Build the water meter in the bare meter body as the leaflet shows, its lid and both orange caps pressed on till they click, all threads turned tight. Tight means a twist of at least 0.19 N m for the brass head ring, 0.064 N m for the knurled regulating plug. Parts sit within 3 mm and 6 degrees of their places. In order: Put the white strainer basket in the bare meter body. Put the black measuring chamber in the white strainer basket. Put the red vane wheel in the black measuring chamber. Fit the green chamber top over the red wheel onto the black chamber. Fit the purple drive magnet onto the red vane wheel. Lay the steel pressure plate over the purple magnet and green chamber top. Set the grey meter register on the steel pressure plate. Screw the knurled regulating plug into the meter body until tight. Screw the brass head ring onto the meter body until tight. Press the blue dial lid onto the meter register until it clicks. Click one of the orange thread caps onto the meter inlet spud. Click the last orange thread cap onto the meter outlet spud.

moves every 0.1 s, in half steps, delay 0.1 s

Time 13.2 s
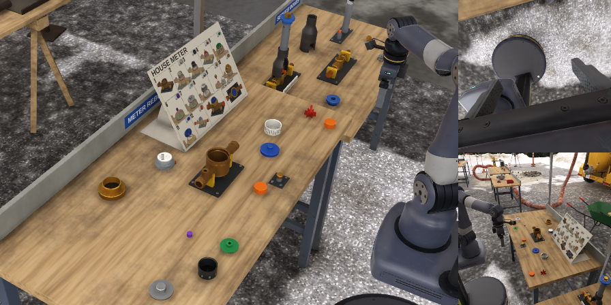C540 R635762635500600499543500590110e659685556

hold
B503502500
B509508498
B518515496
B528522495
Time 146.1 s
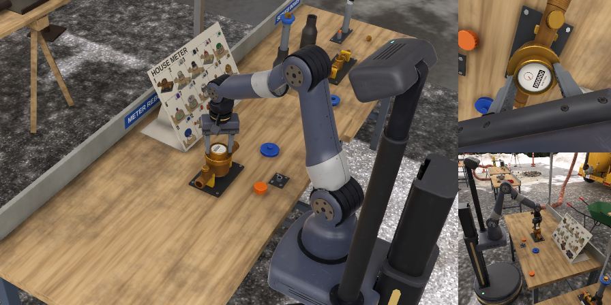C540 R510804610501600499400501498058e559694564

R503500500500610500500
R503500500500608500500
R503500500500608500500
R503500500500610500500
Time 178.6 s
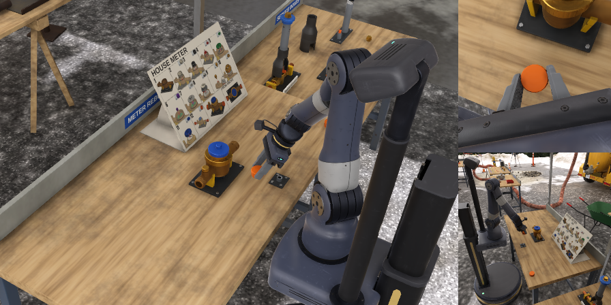C540 R539808593458590495488500599038e582686550

R470490486506480469500
R469490487507480471500
R469490487507480471500
R470488488509480470500
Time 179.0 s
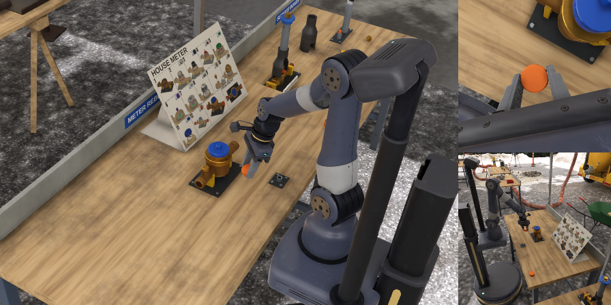C540 R531806590481598495473499596038e579686548

R470488488510480471500
R467486488513478471500
R468486490513480471500
R468486490513480471500
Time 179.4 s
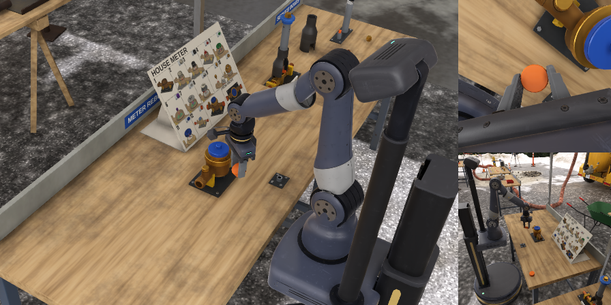C540 R524803588504600502457500590038e572687548

R467486491514478473500
R467488491515478475500
R468492493518480475500
R468496493519480476500
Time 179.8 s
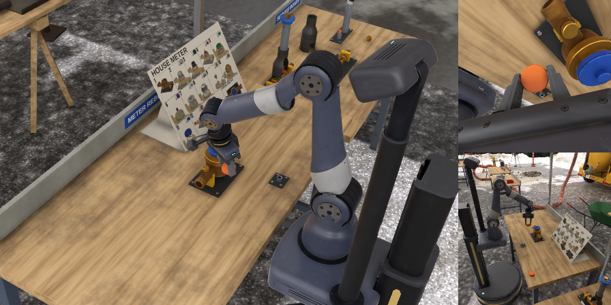C540 R517800586523596515443500582038e563690548

R467498491519480476500
R465500492522478477500
R464506494522478477500
R464510494522480479500
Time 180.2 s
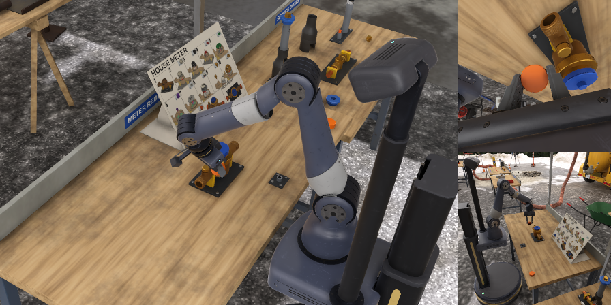C540 R509800584536586535431500572038e551694547

R464514494523480481500
R464518494525478480500
R464524494526478481500
R464530494526480484500
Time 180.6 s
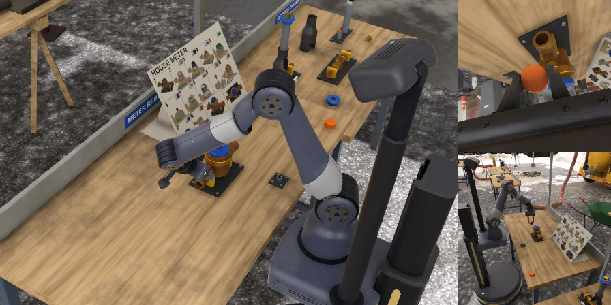C540 R501803582542572555420500560038e537701543

R472542494518484488500
R480552498514490491500
R492552499507494496500
R498544501
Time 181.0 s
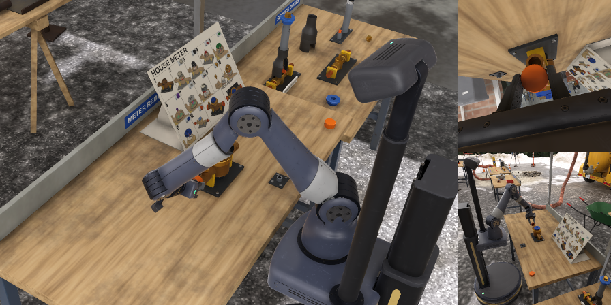C540 R494812581541558570413500550038e524712538

R503524500
hold
hold
hold
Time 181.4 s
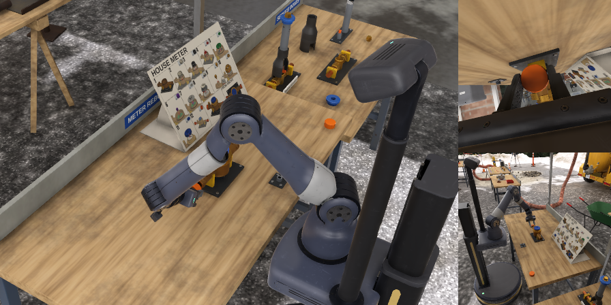C540 R494818581540557572413500549038e520716538

hold
hold
R504498502
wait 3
R509500511
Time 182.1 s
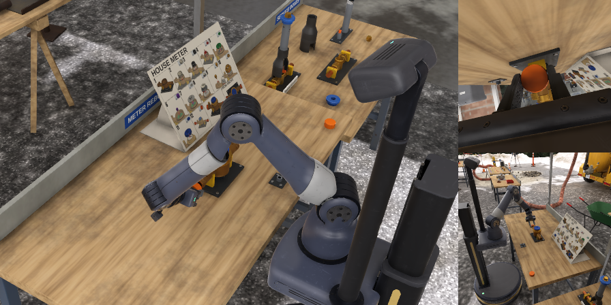C540 R494818581540557571413500549038e520715538

R514500520
R512498518
R510498512502500499500
R510498512
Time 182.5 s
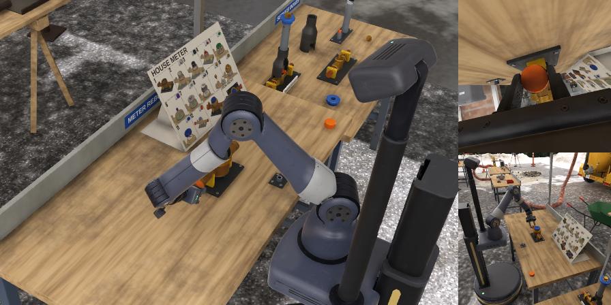C540 R496818584540557572413500549038e521715540

R511498517
R510498518
R510500518
R512498518
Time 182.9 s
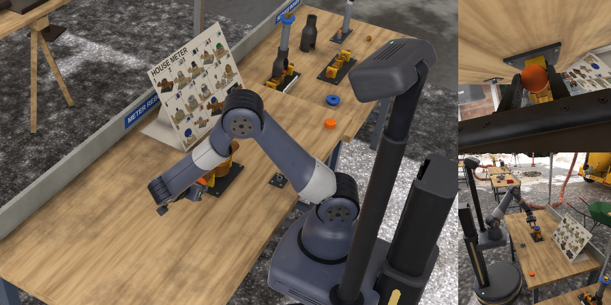C540 R497818587540557572413500549038e522714541

R516498523
R515498521
hold
hold
R510498512
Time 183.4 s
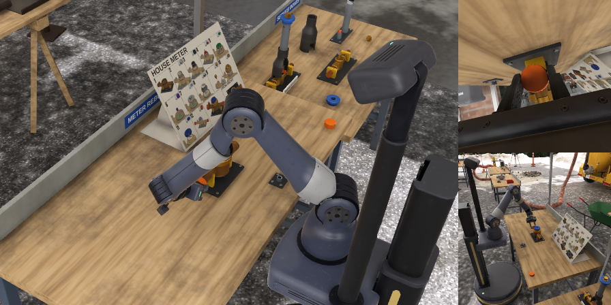C540 R497818587540558571413500549038e522714542

R504498505
R503498500
R502498499
R502498499
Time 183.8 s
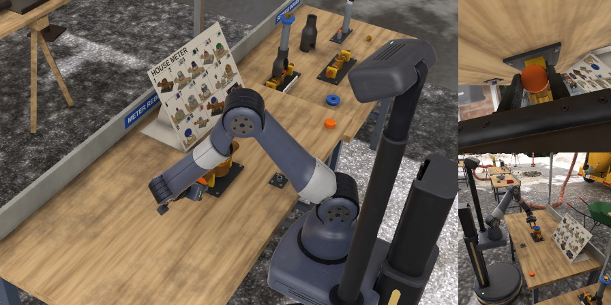C540 R497818587540558571413500549038e522714542

hold
hold
R502498499502500499514
hold
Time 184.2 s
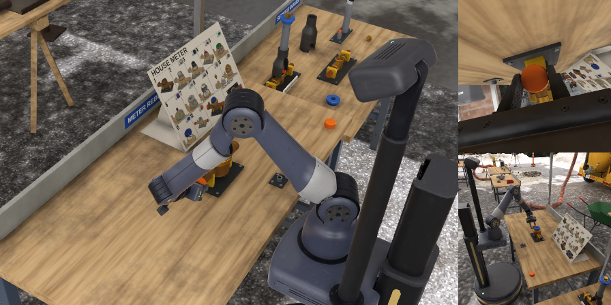C540 R497818587540557572413500549038e522714542

hold
hold
hold
hold
R495480488
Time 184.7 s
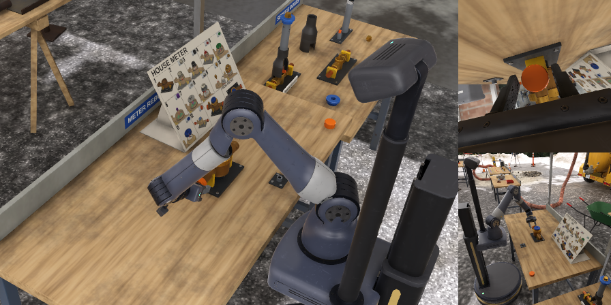C540 R497818587540556572413500549052e522714541

R492458478498502501500
R512440480495506504500
R540436488491512508508
R570454494485518510500
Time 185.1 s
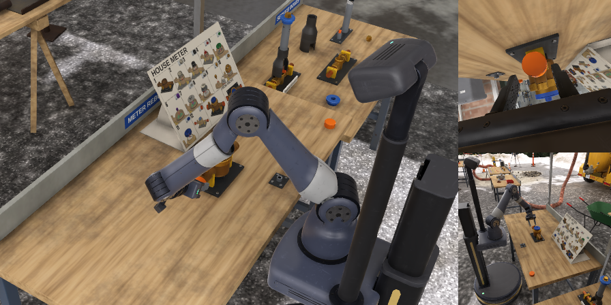C540 R497810583541558570414500550052e526710539

R591478498480524514500
R598490503479526515500
R594492508478526518500
R591494516481526518500
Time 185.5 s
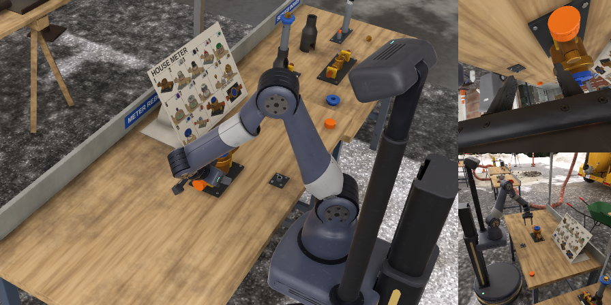C540 R515804583545571555423500564060e543697543

R587494522481528518500
R581498529482528520500
R579500536484528521500
R577502543485528520500
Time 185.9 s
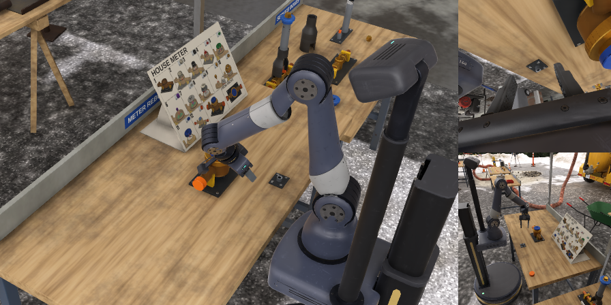C540 R533803587543584534438500578060e561690547

R573502551486526521500
R568504561489526522500
R563506567489528522500
R559510576489528522500
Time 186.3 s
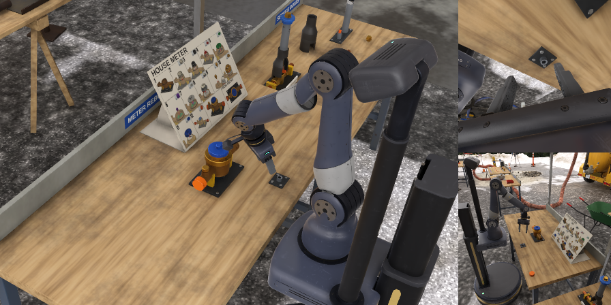C540 R549803598533593517456500590060e574687549

R557510582492526522500
R554512588495526522500
R551512588496528524500
R551512590496528524500
